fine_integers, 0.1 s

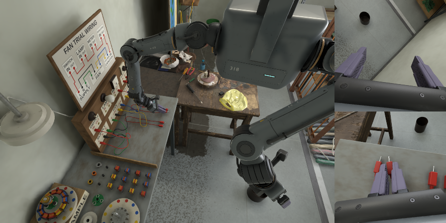R -5 -464 34, -36 61 -71, 86 51 1, 12. L 457 153 387, -22 48 -85, 67 71 22, 94. Camera 771 -65 1040, -59 -28 -76, -39 92 -4
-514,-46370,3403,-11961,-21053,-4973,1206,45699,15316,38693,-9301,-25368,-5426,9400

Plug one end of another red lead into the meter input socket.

-69,-47235,5969,-10512,-22574,-5020,5,45705,15240,38691,-9286,-25375,-5416,9400
